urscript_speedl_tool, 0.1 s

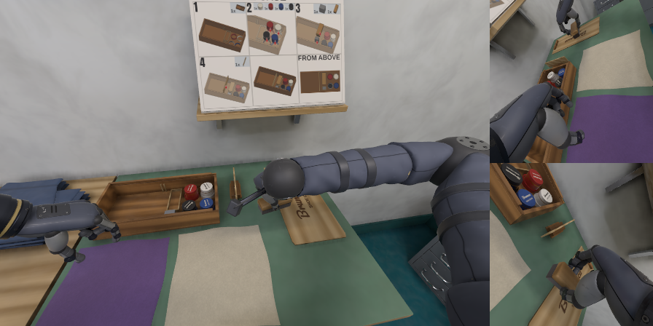R 76 406 361, 32 94 13, -38 0 92, 31, tips 16 25 124, 24 71 125, 6 71 125, -10 43 56, -22 42 51. L -311 376 207, 0 100 0, -75 0 -66, 31, tips 15 -15 124, 15 -78 125, 6 -44 74, -9 -41 66, -21 -39 59. Base. Head -11 37. Camera 1320, 0 60 80, 100 0 0

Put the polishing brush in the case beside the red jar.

speedl(in_tool([0.177, 0.196, -0.090, -0.34, 0.00, -0.95]), a=5) # right
rq_move(213) # right
set_thumb([0.000, 0.000, 0.000]) # right
set_index([0.000, 0.000, 0.000]) # right
set_middle([0.000, 0.000, 0.000]) # right
set_ring([0.000, 0.000, 0.000]) # right
set_little([0.000, 0.000, 0.000]) # right
speedl(in_tool([0.000, 0.000, 0.000, 0.00, 0.00, 0.00]), a=5) # left
rq_move(171) # left
set_thumb([0.000, 0.000, 0.000]) # left
set_index([0.000, 0.000, 0.000]) # left
set_middle([0.000, 0.000, 0.000]) # left
set_ring([0.000, 0.000, 0.000]) # left
set_little([0.000, 0.000, 0.000]) # left
set_base([0.000, 0.000, 0.00])
set_head([0.00, 0.00])
